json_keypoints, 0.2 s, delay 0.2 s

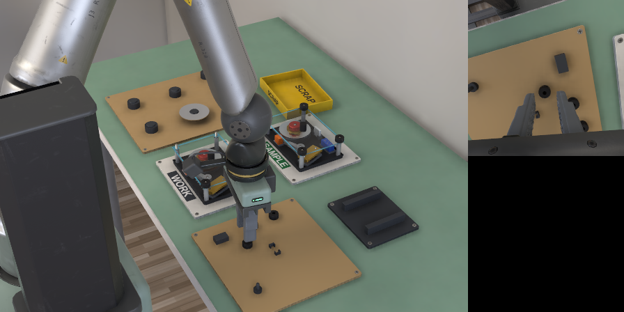R 1 -319 848, 0 0 -100, 98 -19 0, 27. Base. Camera -770 95 1657, 71 -36 -60, -46 -89 -2
{"arm": {"points": [1.1, -319.4, 968.0, -21.5, -314.5, 848.0, 24.4, -323.3, 848.0]}, "base": [0.0, 0.0, 0.000]}

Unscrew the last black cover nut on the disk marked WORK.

{"arm": {"points": [40.7, -317.0, 1003.2, 29.3, -295.9, 883.4, 52.3, -336.6, 883.1]}}
